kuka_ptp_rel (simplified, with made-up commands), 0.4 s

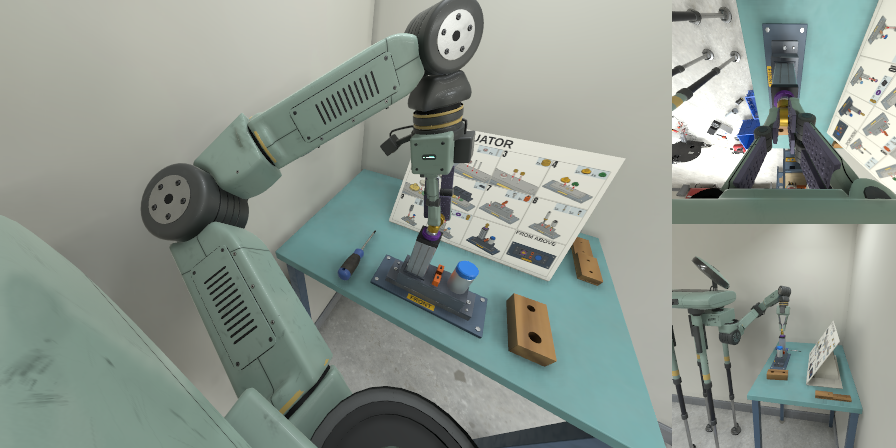R joints -78 108 55 109 48 103 -138, 579 60 225, 0 -27 -96, 100 1 0, 10. Torso joints 598. Base. Camera 226 45 483, 62 40 -68, 54 -84 0

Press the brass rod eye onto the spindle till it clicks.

PTP_REL {A1 0.00, A2 -0.45, A3 0.65, A4 0.70, A5 0.52, A6 -0.62, A7 -0.02}
GRIP(0.0)
